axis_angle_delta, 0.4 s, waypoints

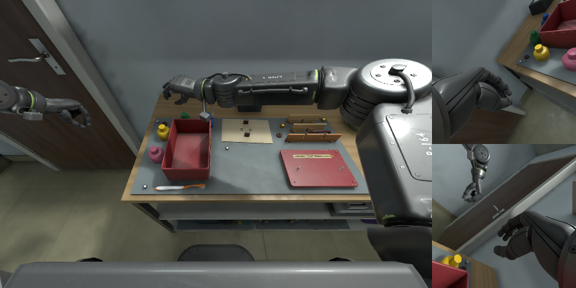R 555 142 1001, 36 53 -77, 20 76 61, 18, tips 12 24 105, 20 55 106, 5 54 106, -9 34 56, -18 33 50. L 496 438 944, 0 0 -100, -94 34 0, 3, tips 12 -32 105, 20 -47 105, 6 -47 105, -8 -33 56, -18 -33 50. Base. Head 0 52. Camera 129 2 1310, 61 0 -79, 0 -100 0

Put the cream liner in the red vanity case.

right position: 9.3 -21.3 -9.3; rotation: -0.12 0.45 -0.88 63.8; thumb: 0.0 0.0 0.0; middle: 0.0 0.0 0.0; ring: 0.0 0.0 0.0; little: 0.0 0.0 0.0
left position: -0.1 -0.1 0.1; rotation: -0.15 -0.54 0.83 0.2; gripper: 0.3; thumb: 0.0 -0.1 -0.1; index: 0.0 0.1 0.0; middle: 0.0 0.0 0.0; ring: 0.0 0.0 -0.1; little: 0.0 0.0 0.1
base: 0.0 0.0 0.0
